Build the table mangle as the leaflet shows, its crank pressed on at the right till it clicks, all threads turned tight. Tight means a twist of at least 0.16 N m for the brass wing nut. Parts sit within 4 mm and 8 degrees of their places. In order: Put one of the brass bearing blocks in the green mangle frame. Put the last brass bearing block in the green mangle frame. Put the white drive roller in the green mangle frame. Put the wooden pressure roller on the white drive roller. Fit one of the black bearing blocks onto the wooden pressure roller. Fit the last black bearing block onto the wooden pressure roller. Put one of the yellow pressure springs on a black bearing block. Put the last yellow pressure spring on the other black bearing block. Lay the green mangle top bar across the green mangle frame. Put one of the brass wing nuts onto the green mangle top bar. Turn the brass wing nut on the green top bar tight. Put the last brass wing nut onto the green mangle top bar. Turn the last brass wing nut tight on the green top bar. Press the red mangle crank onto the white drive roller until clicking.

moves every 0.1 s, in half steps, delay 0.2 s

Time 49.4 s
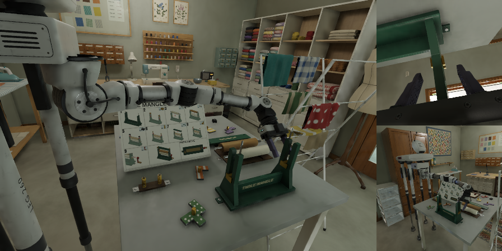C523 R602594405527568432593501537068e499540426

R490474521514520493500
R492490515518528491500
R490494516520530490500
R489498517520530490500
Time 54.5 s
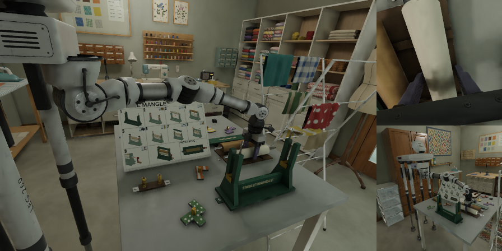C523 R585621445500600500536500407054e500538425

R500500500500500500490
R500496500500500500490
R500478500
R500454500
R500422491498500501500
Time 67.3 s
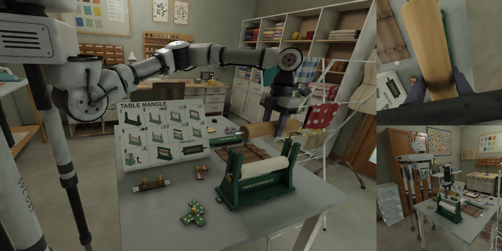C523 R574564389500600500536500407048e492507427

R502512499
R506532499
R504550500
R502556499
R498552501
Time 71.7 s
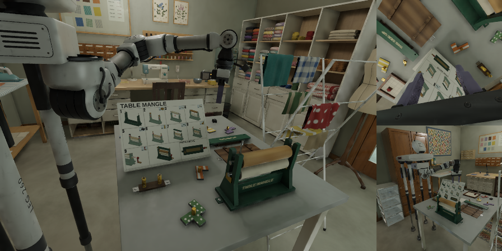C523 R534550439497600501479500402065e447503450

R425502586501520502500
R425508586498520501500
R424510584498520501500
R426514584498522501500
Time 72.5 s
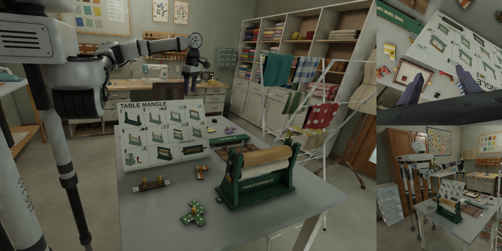C523 R502553476496600500449498414065e416511453

R428542574498524501500
R430548573499524498500
R429554571499524498500
R429558566500522500500
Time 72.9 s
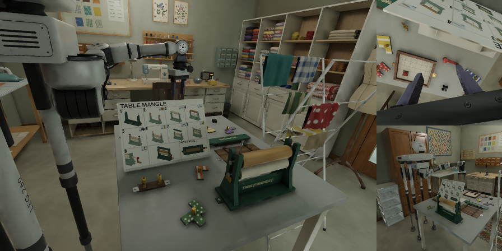C523 R487561492496600499435497424065e407515452

R431562563500522500500
R435566561500522500500
R436570558501524497500
R436572556501524497500
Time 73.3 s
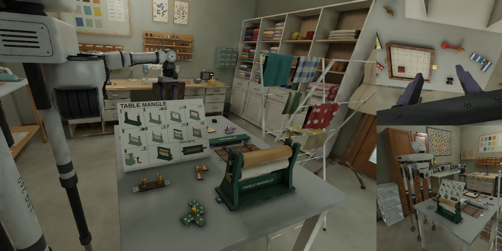C523 R474572504497600499425497434065e402521452

R436576554502522499500
R439578552500520500500
R440580549501520497500
R444576545501520497500
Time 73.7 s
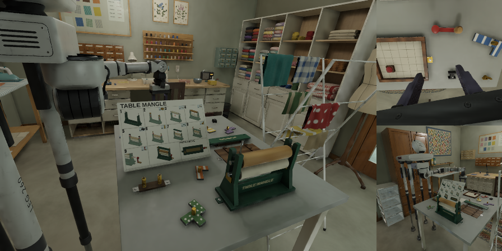C523 R459589517498600499414498449065e398532451

R451568539502518499500
R462556531502514499500
R470546525502510499500
R479530516500506500500
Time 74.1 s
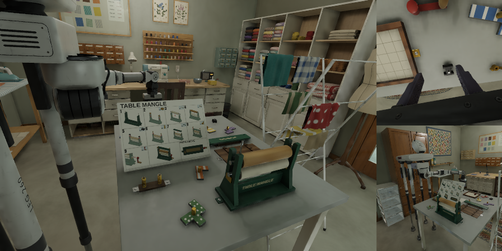C523 R448604526500600499408500461065e398539451

R490514507
hold
R500500500
hold
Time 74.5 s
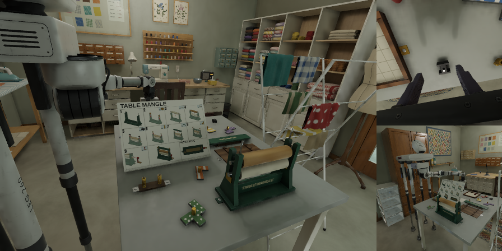C523 R444609528500600499406500465065e399541451

R496512497500500500488
R492536493
R491554491
R495556494
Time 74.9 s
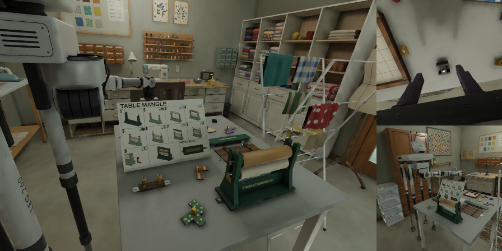C523 R444611528500600500406500465064e398541451

R499550498
R500540500
R500526500
hold
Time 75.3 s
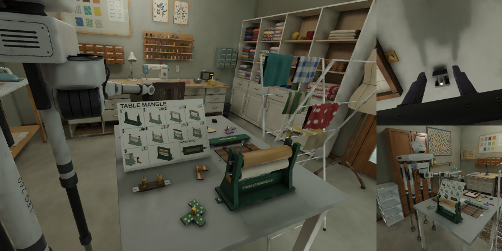C523 R443622527500600499406500465053e398547450

R500502500
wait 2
R500500500500500500460
R500500500500500500460
R500500500500500500460
hold
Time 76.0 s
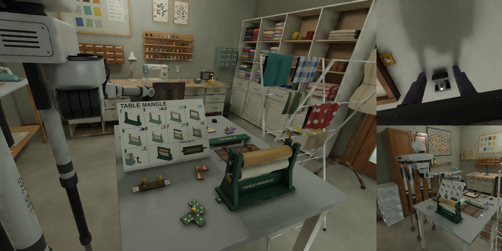C523 R443624527500600499406500465053e398548450

R500500500500500500460
R500500500500500500468
hold
hold
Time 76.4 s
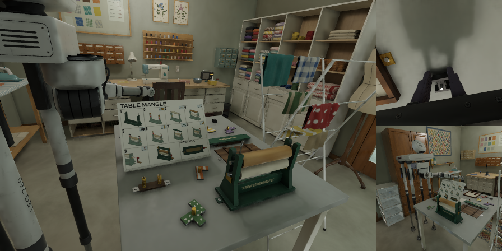C523 R443624527500600499406500465031e398549450

R500488500
R500468500
R502440499502494499500
R506416495500486500500
R515402485500480500500
R526398475498480501500
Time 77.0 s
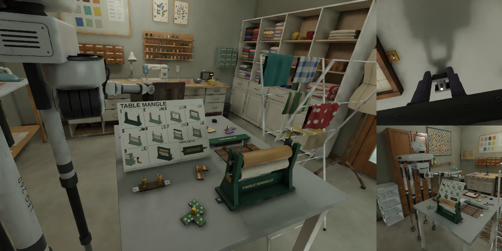C523 R443616527500600500407500462031e396543450

R534398466498480501500
R542402460500480500500e491456496
R546408454500480500500
R550414449500480500500
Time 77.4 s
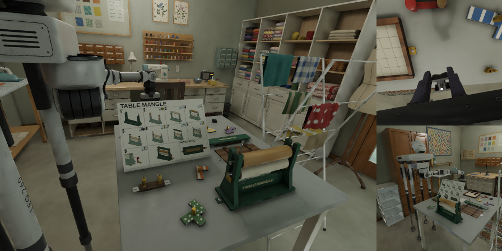C523 R449595521500600500414500449031e394532449

R556418444497482499500
R558424438497482499500
R562430436500482500500
R562434434500482500500
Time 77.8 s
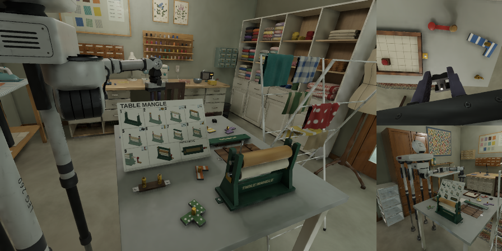C523 R458579512500600500421500439031e393526449

R565438430500482500500
R568444426497484499500
R569450426497484499500
R569454424500484500500
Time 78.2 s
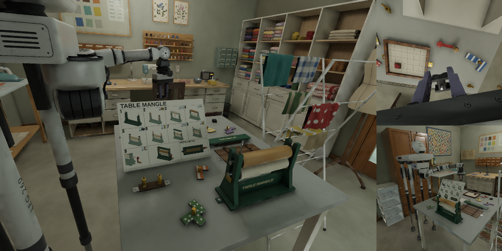C523 R471565498500600501430500429031e396517449

R569458421500484500500
R571462420499484498500
R572468417499482498500
R572474417500482500500
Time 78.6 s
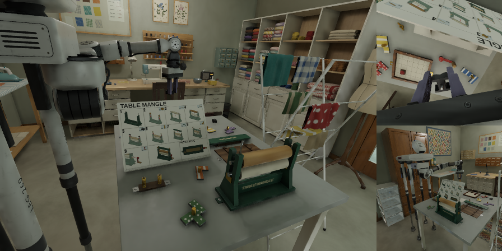C523 R487554480500600500440500420031e404509449

R573478415500484500500
R572482413497484499500
R572486413497484499500
R570492414500484500500
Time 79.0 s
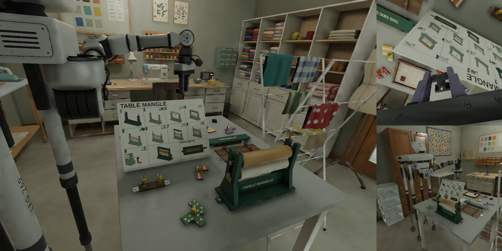C523 R500550465500600501449500414031e412504450

R571496411500484500500
R571500411500484500500e572486499
R571502411499484498500e580512506
R571506411499486498500e581518505
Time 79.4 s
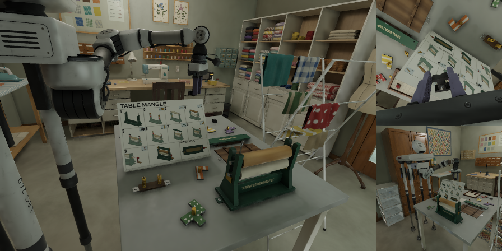C523 R517548444499600500461500408031e429499450

R568510410499486498500
R568512410500484500500
R568514410500484500500e589506485
R568518410500484500500e594524485
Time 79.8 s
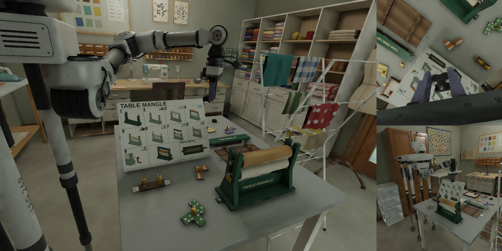C523 R529549428500600500469500405031e442500450

R567522411499484498500e591522480
R567522411499484498500
R567522411499486498500
R566526409500486500500
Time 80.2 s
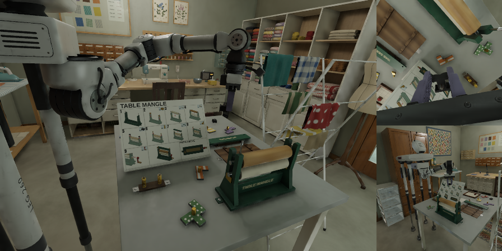C523 R543553410499600500481500402031e461503446

R565526412500484500500
R562526416499484498500
R557524423499486498500
R549520434499490498500
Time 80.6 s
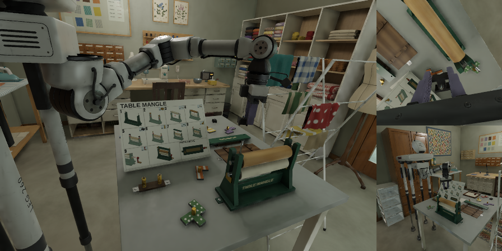C523 R557558391499600500492500400031e479503437

R534514453500492500500
R516506478
hold
hold
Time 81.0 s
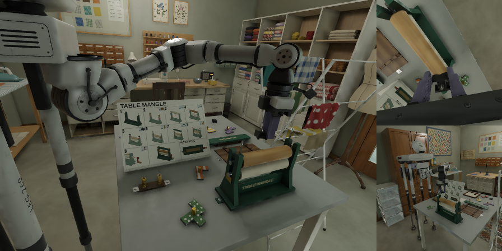C523 R567562377500600500500500400031e492505427

hold
hold
hold
B502503500
B504509501
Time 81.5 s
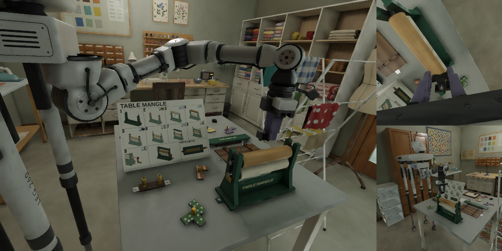C523 R567562377500600500501500400031e492505427

B508516501
B511523502
B514528502
B516533502
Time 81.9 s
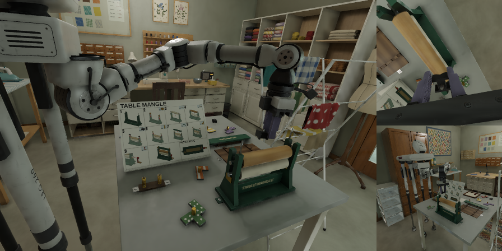C523 R568562382500600500501500400031e493505433

B518537502
B520540503
B521542504
B522543503
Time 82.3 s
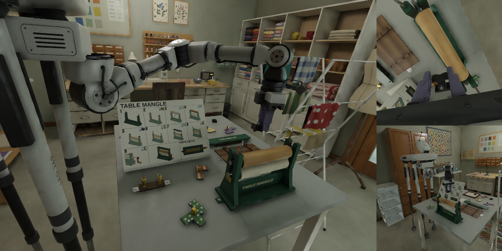C523 R569562396500600500501500400031e494505446

B521543503
B521542503
B519540503
B518536503
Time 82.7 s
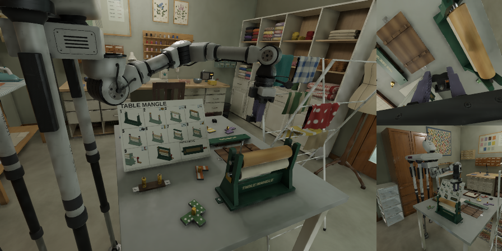C523 R571562418500600500502500400031e495505466

B516532502
B513526502
B510521501
B507514501
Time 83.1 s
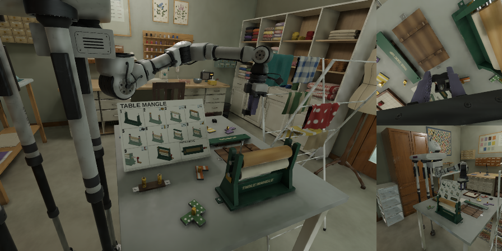C523 R573562438500600500503500400031e496505487

B504508501
hold
hold
hold
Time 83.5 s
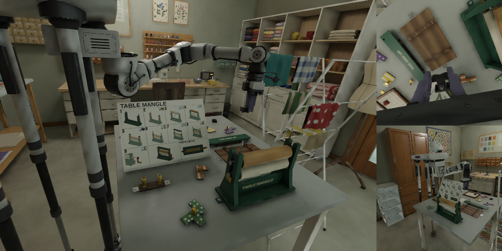C523 R573562445500600500503500400031e497505492

hold
hold
R516494478500498500500
R534488453502494499500
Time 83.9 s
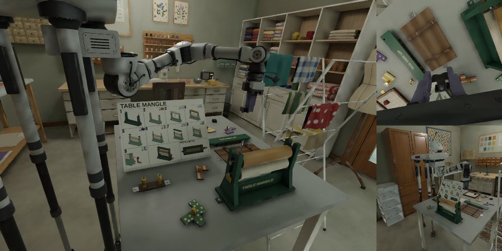C523 R573562444500600500503500400031e497505492

R549484434502490499500
R556482426502486499500
R562480420500482500500
R564482419500480500500
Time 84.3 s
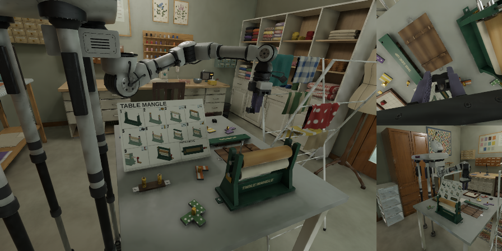C523 R579560437500600501507501400031e503504485

R568486419501478502500
R568490422501478502500
R565500426498480501500
R560508433499482498500
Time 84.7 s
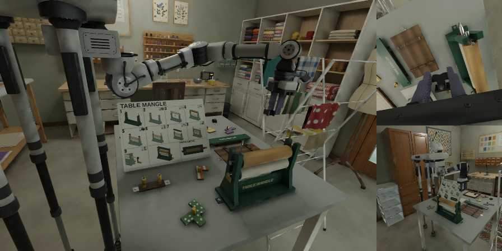C523 R594556418498600501523502403031e518506459

R549516443499486498500
R540520455499490498500
R527518470
R517514480500498496500
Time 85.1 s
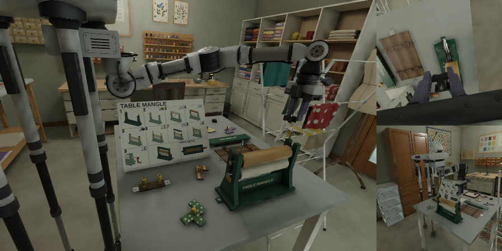C523 R604557406498600500534501406031e523510442

R509508491
hold
hold
hold
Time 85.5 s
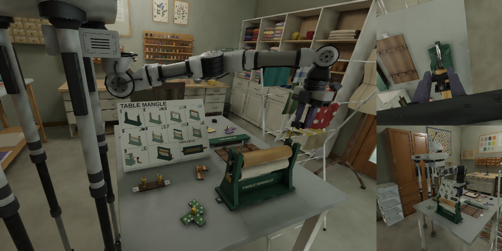C523 R608560401500600500536500407031e525513434

R503512501502500499500
R504526503
R504542503502500499500
R502548504
R501542502
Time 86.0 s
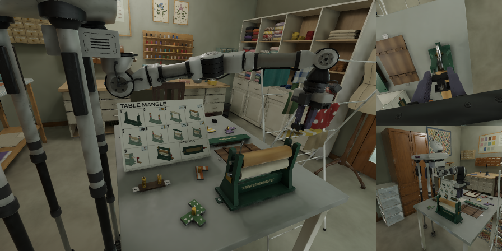C523 R609563401501600501536500407031e525515435

R500534500
R499526498
R500522500
R500518500
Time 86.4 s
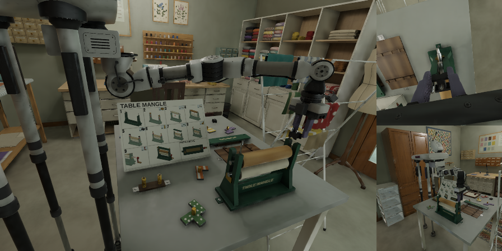C523 R609572402501600501536501407031e526518437

R500520500
R500522500
R500524500
R500522500
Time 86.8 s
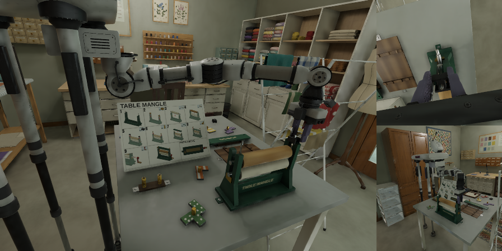C523 R609575402501600501536501407031e526520438

R500522500
R500520500
R500516500
R500512500
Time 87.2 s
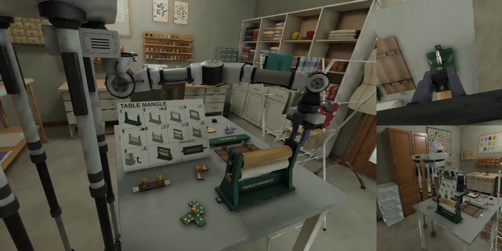C523 R609580402501600501536501407031e526522438

R500508500
R500504500
hold
hold
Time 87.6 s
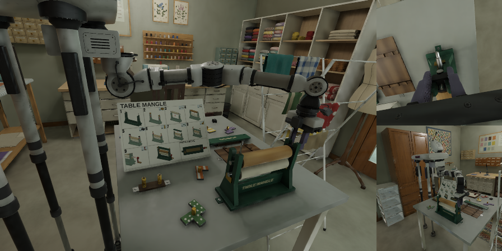C523 R609583402501600501536501407031e526523439

R500502500500500500521
hold
hold
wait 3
R503490501
